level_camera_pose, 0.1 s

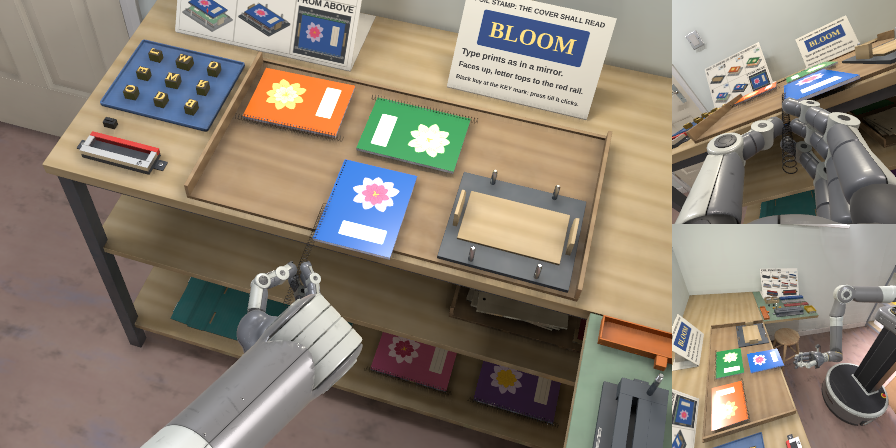R -86 1282 820, 31 0 95, 86 43 -28, 8, tips 0 -13 175, 30 6 176, 0 18 178, -30 7 176. Base. Camera 1303, -1 81 59, 100 1 0
R478820455531500595586543472008t500500500i500500500m500500500r500500500 B500500500

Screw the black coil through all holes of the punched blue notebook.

R478821455531500595559578481000t500507497m500491497
